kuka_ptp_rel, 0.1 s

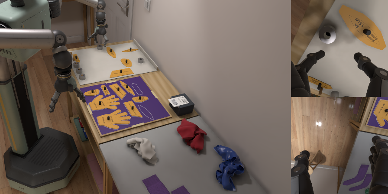R joints 138 47 -131 110 -77 28 85, 491 -301 340, -1 0 -100, 50 87 0, 126, tips 0 -75 145, 23 74 147, 0 74 147, -23 74 147. L joints 93 116 -112 94 -70 -3 -125, 179 683 83, 0 0 -100, 98 -22 0, 62, tips 0 40 145, 23 -102 129, 0 -39 147, -23 -103 129. Torso joints 794. Base. Camera 1064 -1123 1197, -19 75 -63, 94 32 10

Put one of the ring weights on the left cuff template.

R: PTP_REL {A1 -0.32, A2 0.10, A3 -0.09, A4 0.11, A5 0.28, A6 -0.35, A7 0.11}
L: PTP_REL {A1 0.37, A2 -0.31, A3 -1.61, A4 -2.74, A5 1.21, A6 1.01, A7 -1.52}
L: GRIP(61.7)
SET_torso({t1 3.0})
